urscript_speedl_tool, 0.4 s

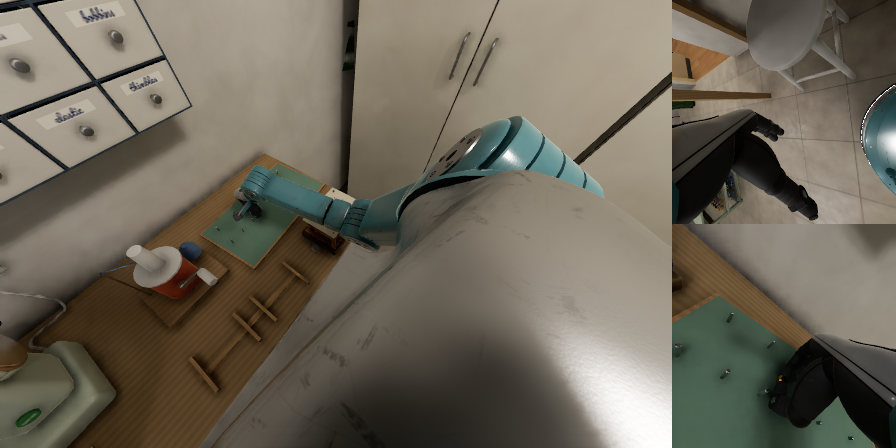R -275 597 446, 0 100 -1, -74 0 68, 2, tips 18 34 106, 18 57 108, 6 44 66. L -203 752 -303, 58 77 -27, 81 -51 28, 96, tips 15 12 123, 21 -106 124, 4 -106 125. Base. Camera 1363, 0 83 56, 100 0 0

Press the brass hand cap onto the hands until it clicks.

speedl(in_tool([-0.039, -0.062, -0.103, -0.03, 0.00, -0.17]), a=5) # right
rq_move(255) # right
set_thumb([0.000, 0.000, 0.000]) # right
set_index([0.000, 0.000, 0.000]) # right
set_middle([0.000, 0.003, -0.008]) # right
speedl(in_tool([0.000, 0.000, 0.000, 0.00, 0.00, 0.00]), a=5) # left
rq_move(0) # left
set_thumb([0.000, 0.000, 0.000]) # left
set_index([0.000, 0.000, 0.000]) # left
set_middle([0.000, 0.000, 0.000]) # left
set_base([0.000, 0.000, 0.000])
